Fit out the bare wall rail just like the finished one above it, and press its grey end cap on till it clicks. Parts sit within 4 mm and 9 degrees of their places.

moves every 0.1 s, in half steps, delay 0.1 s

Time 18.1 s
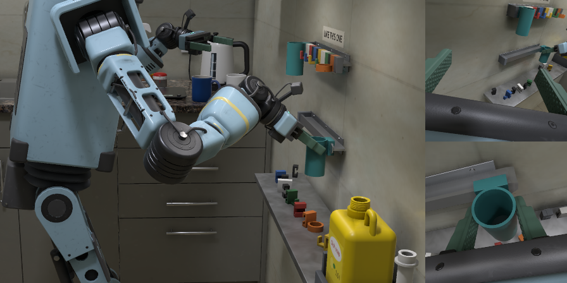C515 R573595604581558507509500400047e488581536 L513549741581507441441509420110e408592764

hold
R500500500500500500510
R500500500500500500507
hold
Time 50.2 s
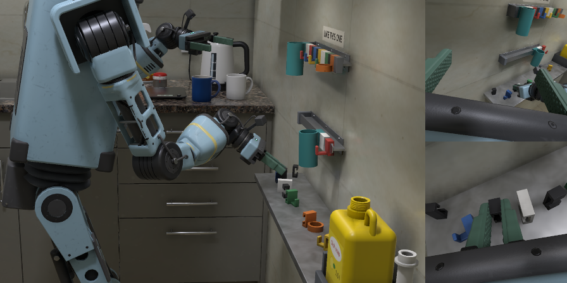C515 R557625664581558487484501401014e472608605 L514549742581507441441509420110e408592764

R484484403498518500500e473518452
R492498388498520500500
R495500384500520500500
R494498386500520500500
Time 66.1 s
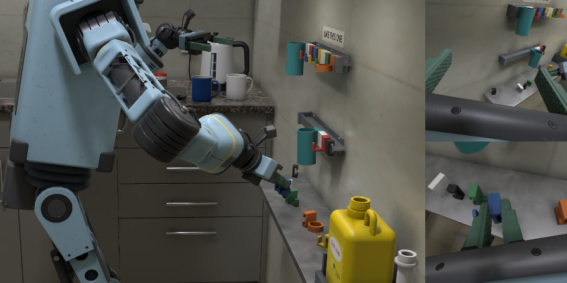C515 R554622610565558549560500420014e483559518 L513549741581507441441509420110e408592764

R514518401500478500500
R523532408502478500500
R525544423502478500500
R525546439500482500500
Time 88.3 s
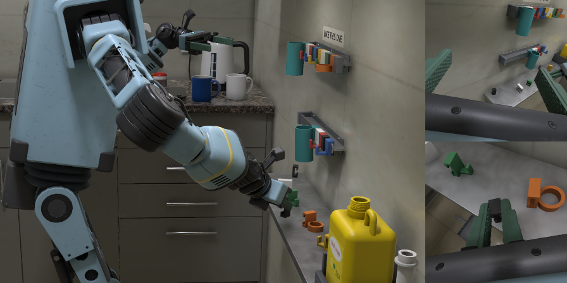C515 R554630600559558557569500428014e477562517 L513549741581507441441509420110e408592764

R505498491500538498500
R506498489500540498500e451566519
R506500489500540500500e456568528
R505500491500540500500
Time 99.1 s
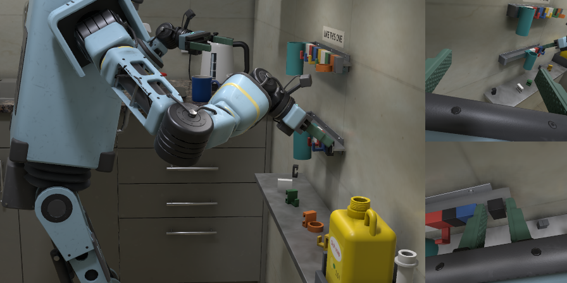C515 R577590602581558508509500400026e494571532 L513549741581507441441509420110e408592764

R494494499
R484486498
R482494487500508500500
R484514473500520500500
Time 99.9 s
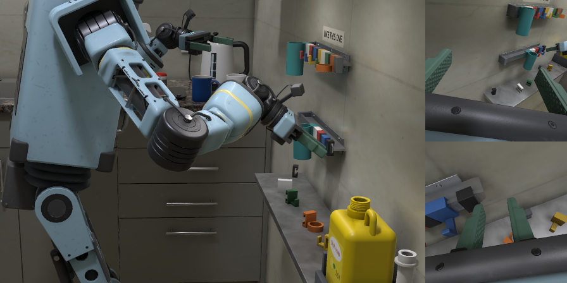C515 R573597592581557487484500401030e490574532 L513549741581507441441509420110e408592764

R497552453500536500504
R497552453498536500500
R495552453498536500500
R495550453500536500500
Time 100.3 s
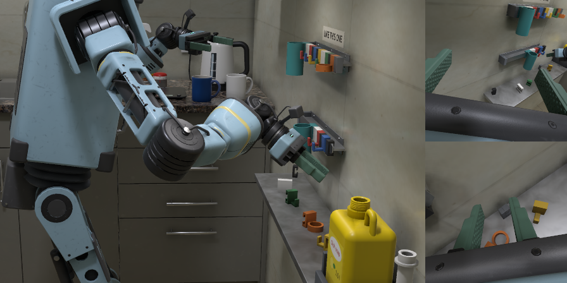C515 R572609581574558466459500409034e488580536 L513549741581507441441509420110e408592764

R494552455500534500503
R494552455500534500500
R494550455498534498500
R494548457498534498500
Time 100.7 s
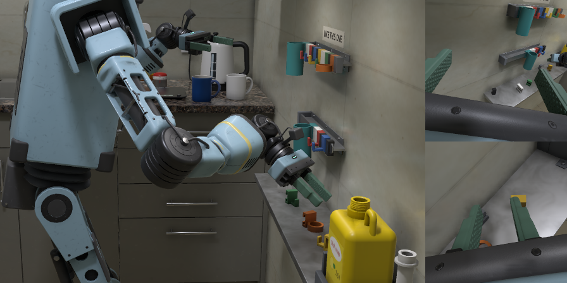C515 R571620571563557448437500423037e487586540 L513549741581507441441509420110e408592764

R493542465500528500500
R496528475500520500500
R498516488500510500500
R499506496500504500500
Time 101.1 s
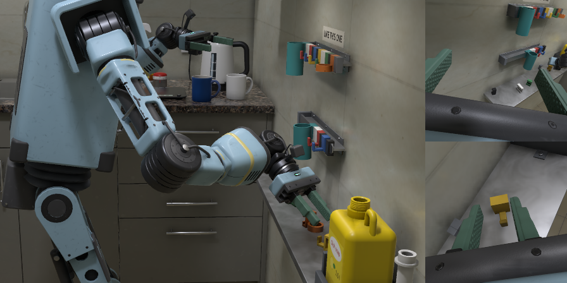C515 R571627566555557439425500434037e487589544 L513549741581507441441509420110e408592764

hold
hold
R503506496
R505514493
R510524487500498500500
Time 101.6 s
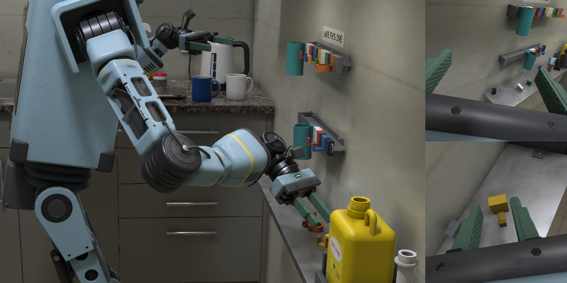C515 R571628565554557439425500434037e487589544 L513549741581507441441509420110e408592764

R512528486
R510522485
R507512491
R505504495
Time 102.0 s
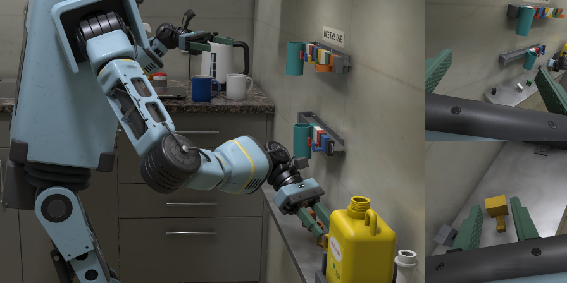C515 R573633562555557439425500433037e487589544 L513549741581507441441509420110e408592764

hold
hold
R500500500500500502463
hold
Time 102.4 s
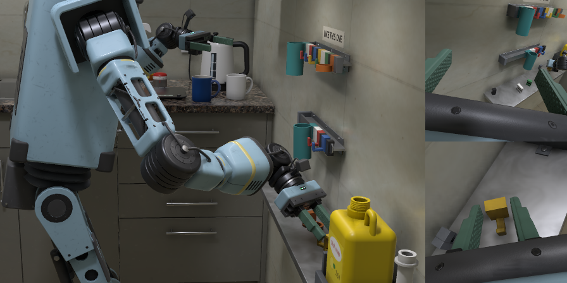C515 R573633562555557439425500433030e487589544 L513549741581507441441509420110e408592764

R500500500500500500500
hold
hold
hold
R500486500500498500500
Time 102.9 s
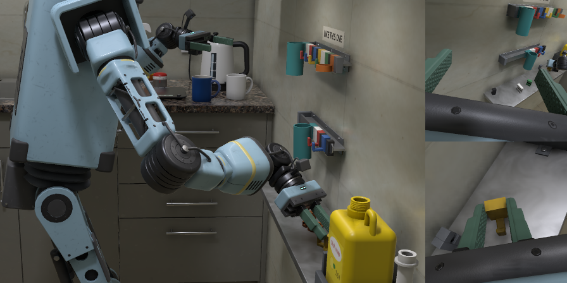C515 R573633562555557439425500433027e487589544 L513549741581507441441509420110e408592764

R501470504500496500500
R502458512500486500500
R503452521500474500500e490480468
R502450527500466500500
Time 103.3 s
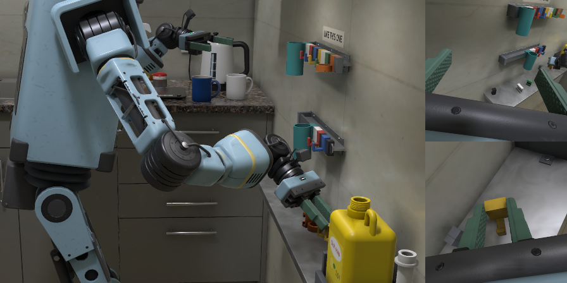C515 R574625564561557445433500426027e486586540 L514549741581507441441509420110e408592764

R502450529500464500500
R502448529500464500500
R502450529502462500500
R502450531502462500500
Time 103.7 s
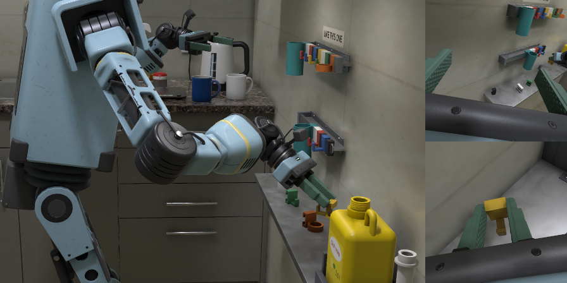C515 R574614571574557464456500410027e484578531 L513549741581507441441509420110e408592764

R500450530500464500500
R500450530500464500500
R502450531500464500500
R500450530500464500500
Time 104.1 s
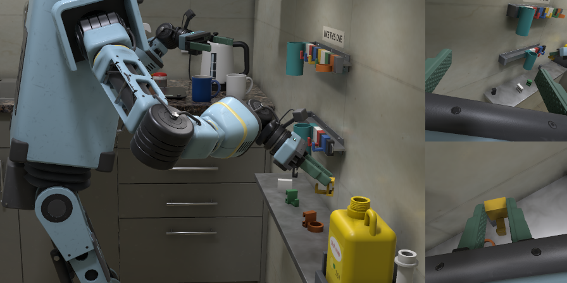C515 R574603577581557485482500402027e484567523 L513549741581507441441509420110e408592764

R499450532500464502500
R505450533502466502500
R515454533502472500500
R522468527500482500500
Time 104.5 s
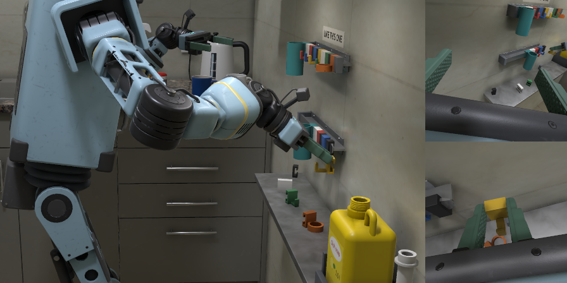C515 R575592584582557505506500400027e485558519 L513549741581507441441509420110e408592764

R525482520
R517494511
R508498503
R500500500
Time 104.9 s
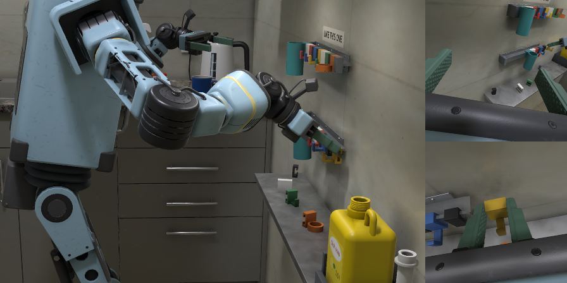C515 R579590587581558507509500400027e487560521 L514550741581507441441509420110e408592764

hold
hold
hold
R499500510
R499500522
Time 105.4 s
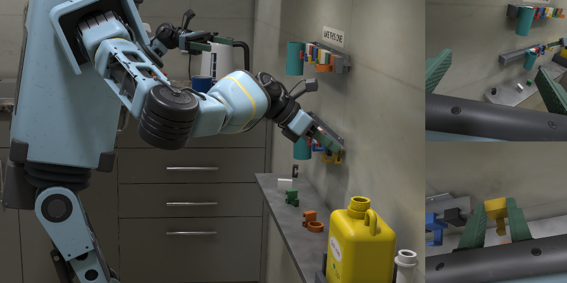C515 R578590587581558507509500400027e487560521 L513549741581507441441509420110e408592764

R498500530
R498500530
R498500530
R498500530
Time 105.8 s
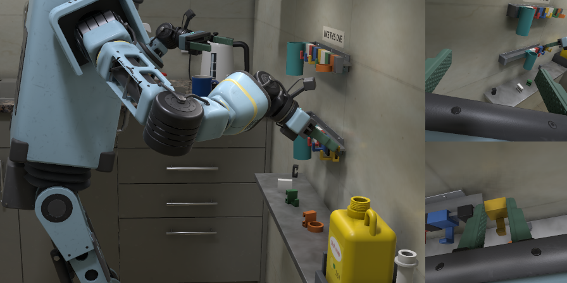C515 R578590593581558507509500400027e490565526 L513549741581507441441509420110e408592764

R497500534
R497500538
R497500534
R499500524
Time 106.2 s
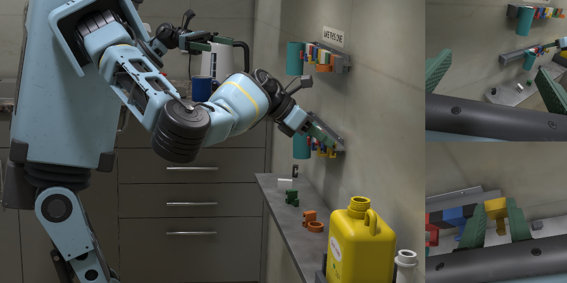C515 R577590600581558507509500400027e494570531 L513549741581507441441509420110e408592764

R498500512
R499500504
hold
hold
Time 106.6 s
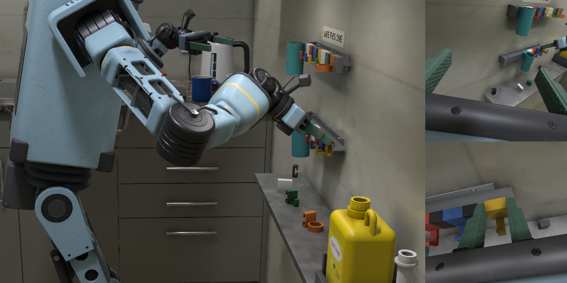C515 R577590603581558507509500400027e494571533 L513549741581507441441509420110e408592764

R500500500500500500510
R500500500498500500507
hold
hold
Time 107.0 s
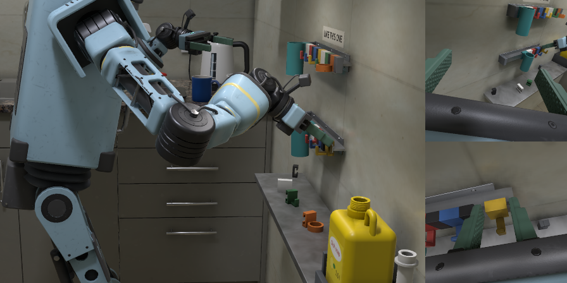C515 R577590603581558507509499400034e494571533 L513549741581507441441509420110e408592764

R496496499
R484488500
R470490510500502500496
R458514536502506500500
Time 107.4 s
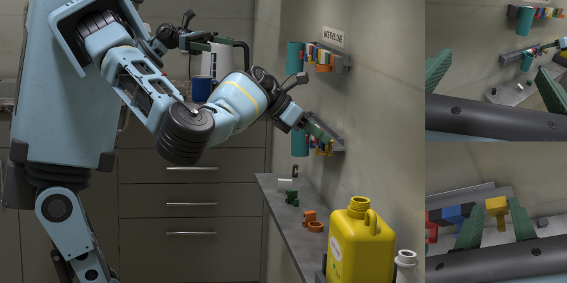C515 R574588603582557507509499400030e494570532 L513549741581507441441509420110e408592764

R451540562502508500496
R449554573500508500500
R449556575500508500500e497572574
R453558576500510500500
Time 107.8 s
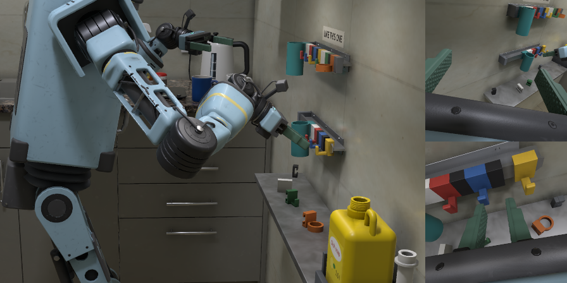C515 R563598618582558502503500400026e494584545 L514550741581507441441509420110e408592764

R457558577500510500500
R464558580500508498500
R472562583500508498497
R480562584500510500497
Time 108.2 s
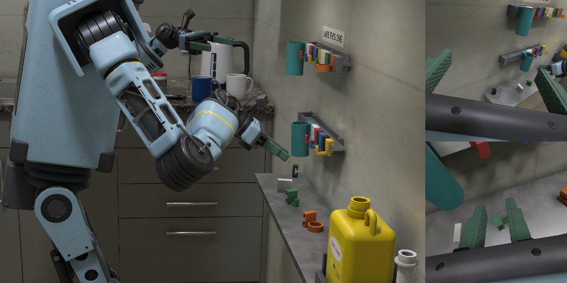C515 R555611635582557496496500400023e492595563 L513549741581507441441509420110e408592764

R486560583500510500500
R488560581500508500500
R489554573500508500500
R492540555
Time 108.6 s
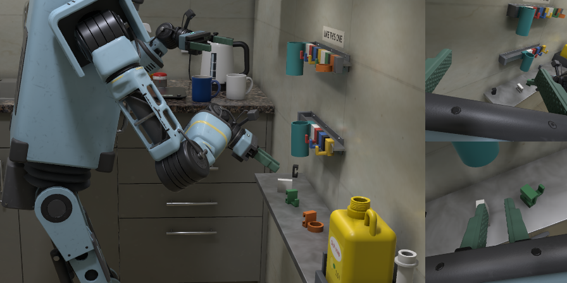C515 R552624652581557490488500401023e490601583 L513549741581507441441509420110e408592764

R495524534502502500500
R498510514
R500502502500500500500
hold
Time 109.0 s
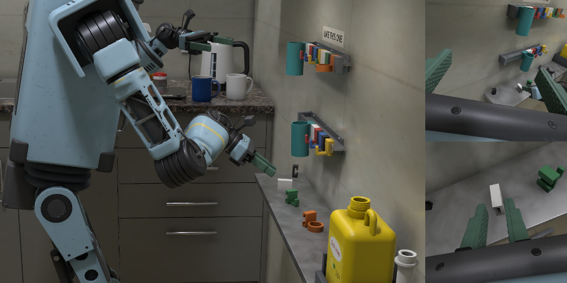C515 R552627657581557490487500401023e489602587 L513549741581507441441509420110e408592764

hold
hold
R506512499
R514526500500502500500
R520530499
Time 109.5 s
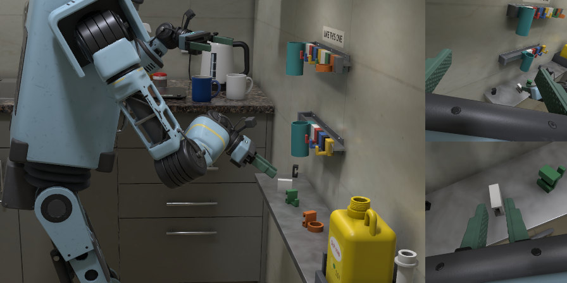C515 R553630657581557489487500401023e489602588 L513549741581507441441509420110e408592764

R525526498
R523520495
R519514497
hold
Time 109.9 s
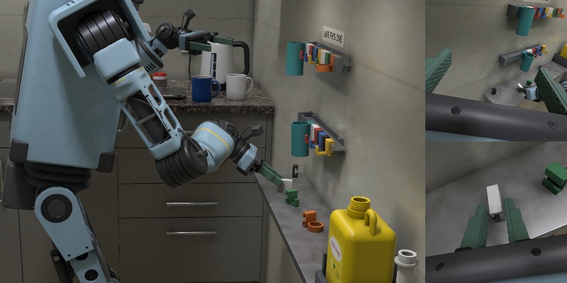C515 R558634656581557489486500401023e490601588 L513549741581507441441509420110e408592764

R502502500
hold
R500502500500500500477
hold
R500500500
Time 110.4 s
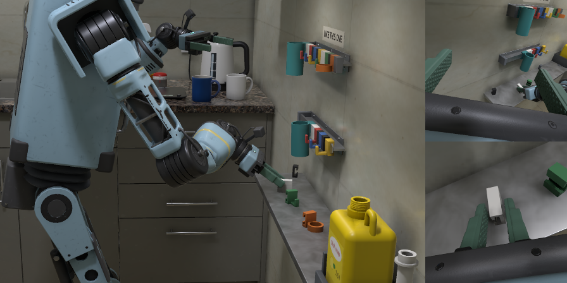C515 R558635656581557489487500401015e490601588 L513549741581507441441509420110e408592764

hold
hold
hold
R500486498
R501470492500502500500
